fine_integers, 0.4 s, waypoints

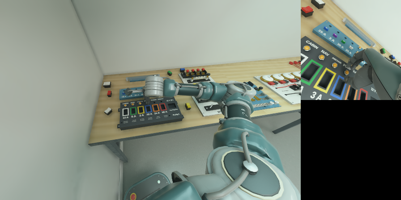R 485 -178 65, 0 0 -100, 97 -26 0, 22, tips 15 28 124, 24 65 125, 6 66 125, -10 41 64, -22 40 58. Base. Camera 124 -36 515, 60 -27 -75, -41 -91 0
48453,-17810,6489,24896,19157,55,2200,1483,2848,12430,2379,6544,12536,597,6553,12540,-986,4113,6425,-2154,3962,5812,0,0,0

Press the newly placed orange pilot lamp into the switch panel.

46793,-18251,6684,24892,19162,54,2197,1481,2860,12430,2402,6601,12567,596,6599,12585,-986,4013,6525,-2153,3857,5969,3,1,0
